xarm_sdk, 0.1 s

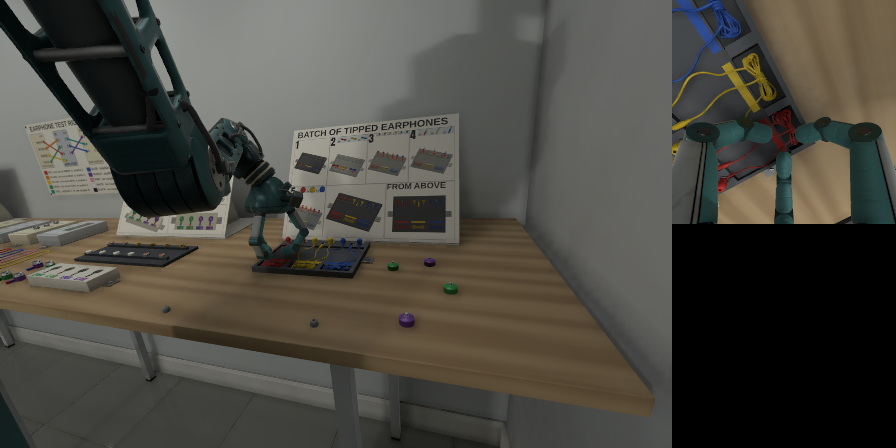R 186 413 21, -8 -13 -99, -100 0 8, 30, tips 0 -24 136, 20 12 136, -21 12 137. Base. Camera 195 -172 255, 20 93 -30, 97 -24 -10
arm.set_servo_cartesian([186.3, 413.4, 21.4, 175.2, -7.3, -89.5])
arm.set_gripper_position(175)
arm.move_thumb(0.0, -23.6, 136.5)
arm.move_index(20.0, 11.6, 136.4)
arm.move_middle(-20.7, 12.0, 137.1)
base.move(0.0, 0.0, 0.0)

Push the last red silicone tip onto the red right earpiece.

arm.set_servo_cartesian([186.2, 413.1, 23.7, 175.2, -7.4, -89.8])
arm.set_gripper_position(174)
arm.move_thumb(0.0, -22.8, 136.4)
arm.move_index(20.3, 11.4, 136.3)
arm.move_middle(-20.6, 11.9, 137.5)
